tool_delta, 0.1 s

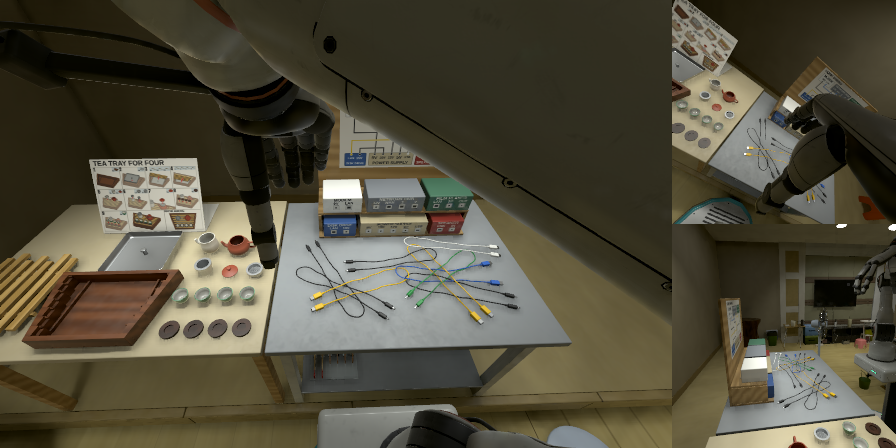R -82 234 291, 0 100 0, -3 0 100, 136, tips 21 -16 175, 30 149 177, 6 149 178, -18 150 173, -40 147 146. Base. Head -2 42. Camera 780, 0 67 74, 100 0 0

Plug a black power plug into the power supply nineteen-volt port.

R500500502t500500500i500500500m500500500r500500500l500500500 B500500500
